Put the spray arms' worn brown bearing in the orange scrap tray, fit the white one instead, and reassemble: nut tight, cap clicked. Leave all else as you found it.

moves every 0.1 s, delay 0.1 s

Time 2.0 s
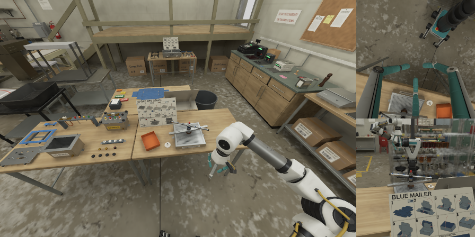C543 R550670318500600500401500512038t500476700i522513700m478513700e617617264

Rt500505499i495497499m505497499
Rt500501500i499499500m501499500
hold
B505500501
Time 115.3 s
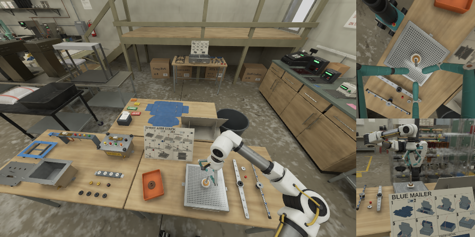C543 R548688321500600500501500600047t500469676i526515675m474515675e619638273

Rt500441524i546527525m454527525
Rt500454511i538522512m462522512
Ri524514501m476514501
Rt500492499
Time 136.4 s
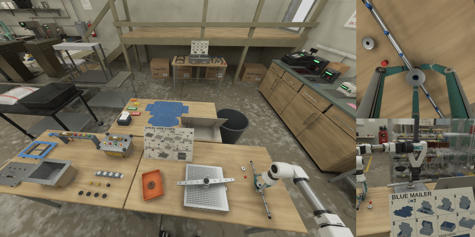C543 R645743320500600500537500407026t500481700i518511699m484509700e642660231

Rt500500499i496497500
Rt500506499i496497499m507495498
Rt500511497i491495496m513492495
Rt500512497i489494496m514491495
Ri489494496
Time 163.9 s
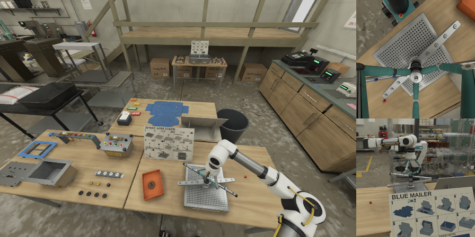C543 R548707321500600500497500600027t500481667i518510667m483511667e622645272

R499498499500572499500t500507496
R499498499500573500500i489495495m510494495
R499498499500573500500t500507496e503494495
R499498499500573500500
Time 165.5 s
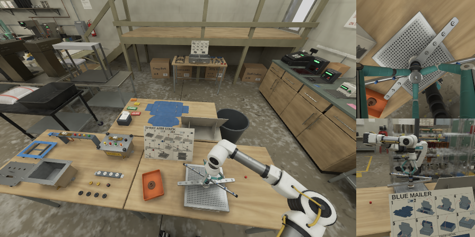C543 R548707321500600500504500400026t500481666i517509667m483510667e621635270

R499498498500572500500
R499498498500573500500
R499498498500573500500
R499498498500573500500e499491496
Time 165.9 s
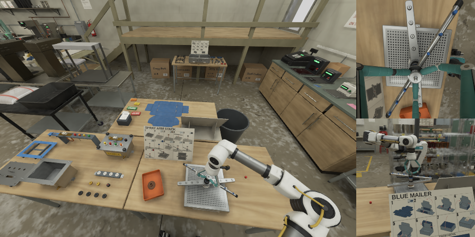C543 R548707321500600500431499428026t500481666i517509667m483510667e620632269

R499498499500573500500
R499498499500573500500
R499498499500573500500
R499498499500569500500e498490496
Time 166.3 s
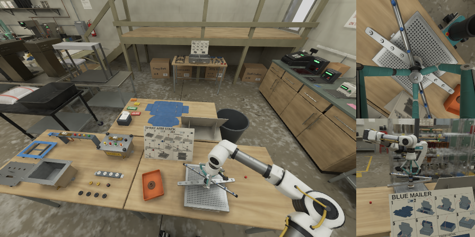C543 R548707321499600500400499500026t500481666i517510667m483510667e620629268

R499498499500550500500
R499498498500529500500
hold
hold
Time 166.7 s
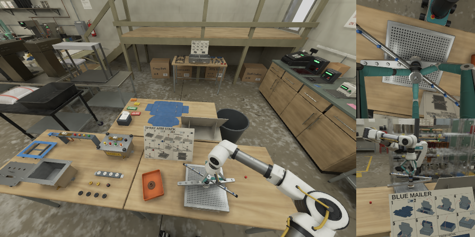C543 R548707321499600500409499543026t500481666i517510667m483510667e619626267

R499498499
hold
Rt500505498i493496497m507496497
R499498499501498499500t500502499i497499499m503499499
R499498499501493499500t500499500i500501500m499500500
R499498499500474500500t500499500i501501500m499500500
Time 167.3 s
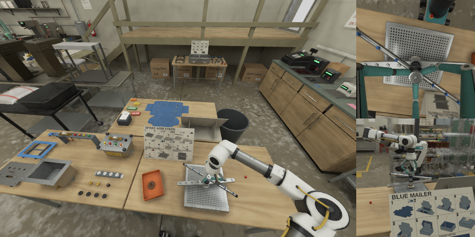C543 R548707321500600500409500541028t500480667i518511668m482510667e619626267

R499498499500453500500t500498500i501500500m499501500
R499499499500438500500t500498500i502500500m499501500
R499499499500430500500t500497500i503501500m498502500e504512502
R499499499500428500500i502501499m498502499
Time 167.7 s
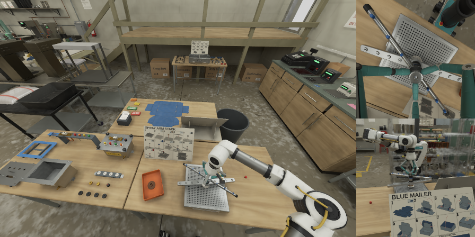C543 R548706321499600500400499494032t500478667i519511668m480511668e620630268

R499499499500427500500
R498499499500426500500m499500500e503510502
R498499499500426500500
R498499499501426500500t500499501
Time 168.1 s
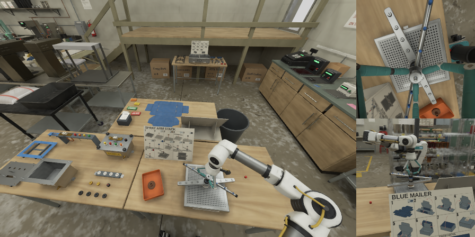C543 R548707321499600499444499417036t500476667i521512667m478512667e620633270

R499499499501427500500
R499499500501427500500e503508500
R499499499500426500500
R499499499500426500500
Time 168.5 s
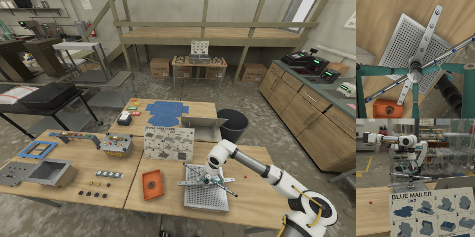C543 R548707321500600500512500401037t500475668i521512667m478512667e621636270

R499499499500426500500
R499499499500427500500e502508501
R499499499501427500500
R498498499501426500500
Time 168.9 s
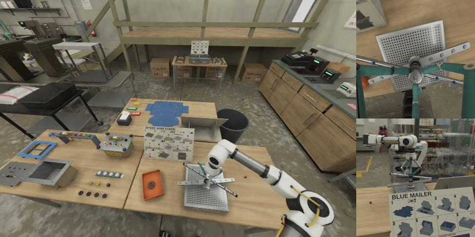C543 R548707321500600500586500449037t500475668i521512667m478512667e621638271

R499499499500426500500
R499499499500426500500e502510501
R499499499500426500500
R499498499500426500500
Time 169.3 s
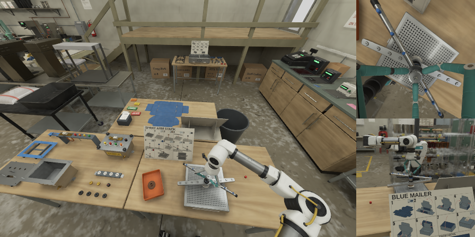C543 R548707321500600500598500518037t500475668i521512667m478512667e621641272

R499498499500427500500e502508500
R499499499500427500500
R499499499500427500500e502505499
R499499499500426500500
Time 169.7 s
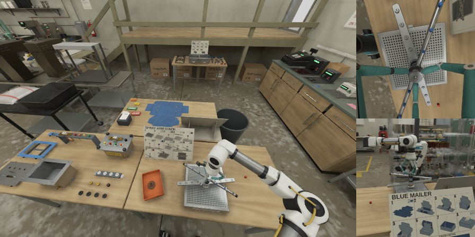C543 R548707321500600500554500584037t500475668i521512667m478512667e622643272

R499499499500426500500
R499499499500426500500
R499499499500430500500e502508500
R499498499500449500500
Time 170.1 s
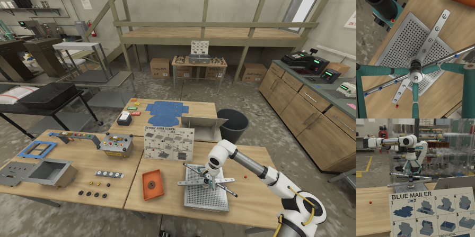C543 R548707321500600500466500594037t500475668i521512667m478512667e622646273

R498499499500471500500
hold
hold
R499499499
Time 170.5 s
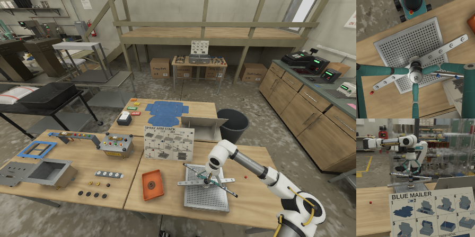C543 R548706321499600500444500583037t500475668i521512667m478512667e622646273

hold
Rt500503500i498499500m502499500
R499499499500501500500t500505500i496498500m504498500
R499499499500502500500t500505500m504498500
R499499499500506500500t500505500i496498500m504498500
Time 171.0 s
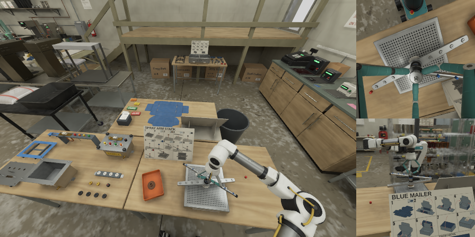C543 R548706321499600500444500583030t500479668i519511667m481511667e622646272

R499499499500514500500t500501500i499500500m501500500
R499499499500532500500t500503498i496498498m504498498
R499499499500550499500t500506496i492496496m507495496e501494497
R499499499500563499500t500508495i490494495m509494495
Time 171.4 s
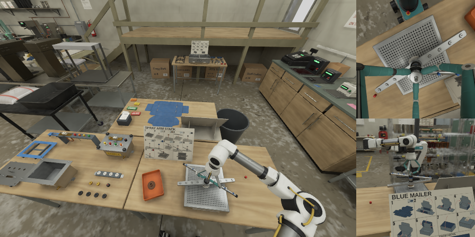C543 R548707321499600500470500596027t500481667i518510667m483511667e622645272

R498498499500569499500i490495495
R499498500501571500500
R499498500501572500500e502494496
R499498499501573500500
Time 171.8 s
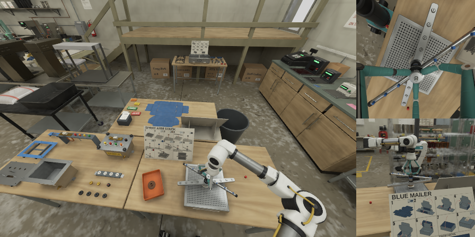C543 R548707321500600500536500593026t500481667i518510667m483510667e622644272

R499498499500573500500
R499498499500573500500e501494497
R499498499500573500500
R499498499500573500500
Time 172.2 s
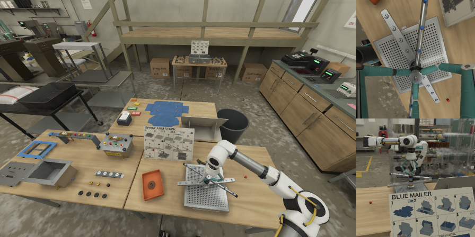C543 R548707321501600500596499529026t500481667i518510667m483510667e621641272

R500498499500573500500e501492496
R500498499500573500500
R500498499500573500500
R500498499500573500500
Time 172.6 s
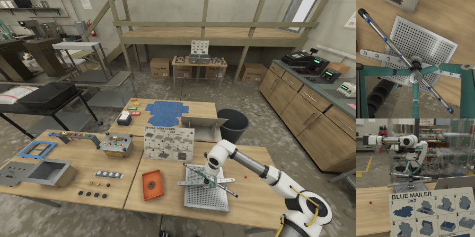C543 R548707321501600500591499460026t500481667i518509667m483510667e621639271

R500498499500573500500e501492495
R500498499500573500500
R499498498501573500500
R499499498501573500500
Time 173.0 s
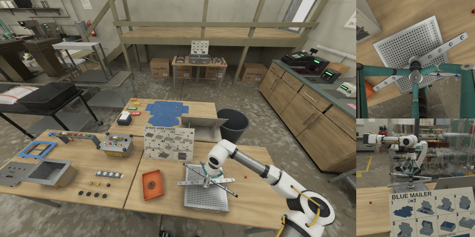C543 R548707321500600499534499406026t500481667i517509667m483510667e621636270

R499498498500573500500e500492496
R499498498500573500500
R499498498500573500500
R499498498500573500500
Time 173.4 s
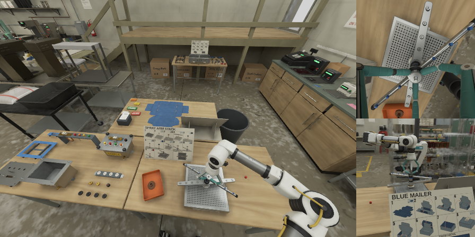C543 R548707321500600500455499411026t500481667i517510667m483510667e621633269

R499498498500573500500e498491497
R499498498500573500500
R499498498500573500500
R499498498500573500500e499491496
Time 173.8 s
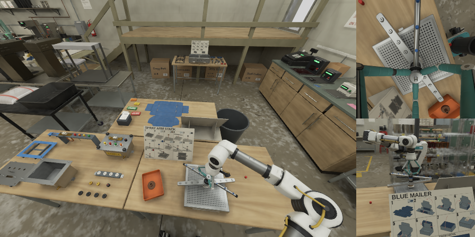C543 R548707321500600500404500471026t500481667i517510667m482510667e620630268

R499498499500569500500
R498498499500550500500
R499498499500529500500
hold
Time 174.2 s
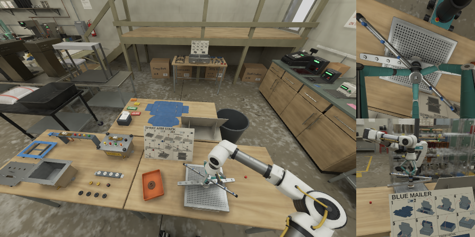C543 R548707321499600500407499538026t500481666i517510667m482510667e619628268

hold
hold
hold
R499498499500498500500t500505498i493497496m507496496
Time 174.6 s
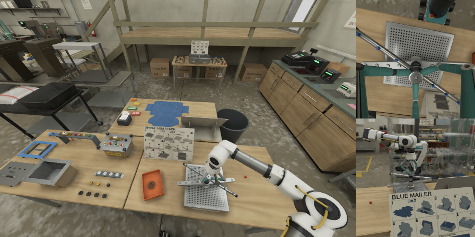C543 R548707321499600500410500544026t500481666i517510667m483510667e619628268

R498498499500492500500t500502499i497499499m502498499
R498498499500474500500t500499500i500500501m499500500e502504500
R499498499500453500500t500499500i501500500m499501500
R499499499501438500500t500498500i502500500m499502500
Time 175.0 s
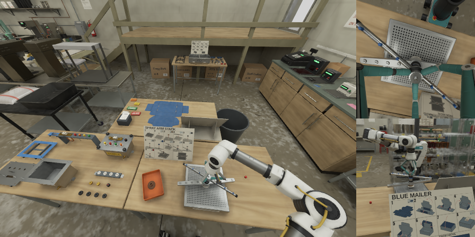C543 R548707321499600500401499513030t500480667i518511667m481511667e620628268

R499499499501430500500t500498500i503501500m499502500e502510502
R499499499500428500500t500497500i503501500m498502500
R499499499500427499500
R498499499500427500500t500498500m499500500
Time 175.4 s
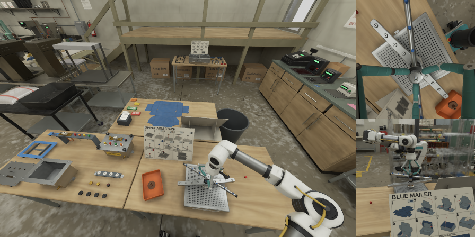C543 R548707321500600500415499447036t500476667i521512667m479513667e620632269

R499500499500426500500e503512502
R499499499500426500500
R499499499501426500500
R498498500501426500500e502508501
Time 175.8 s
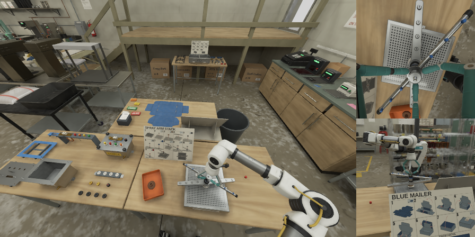C543 R548707321500600499491499400037t500475667i521512667m478512667e621635270

R499499499500426500500
R499498499500426500500
R499499499500427500500
R499499499500427500500e503509500
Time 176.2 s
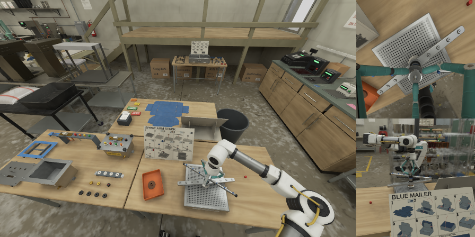C543 R548707321500600499559499419037t500475667i521512667m478512667e621638271

R499499499500427500500
R498499499500426500500
R498499499500426500500e503509500
R499499499500426500500
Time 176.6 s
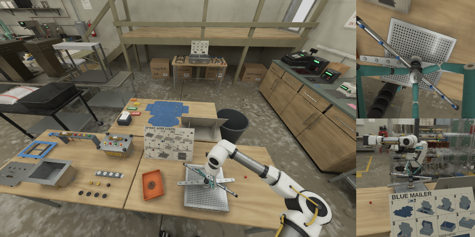C543 R548707321500600500599500488037t500475667i521512667m478512667e621640272

R499499499500426500500e504507498
R499498499500426500500
R499498499500427500500
R499499499500427500500e503508499
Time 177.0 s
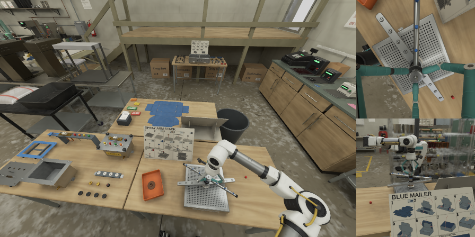C543 R548707321500600500577500564037t500475667i521512667m478512667e621642272

R499499499500427500500
R499499499500426500500
R499499499500426500500e502506499
R499499499500426500500
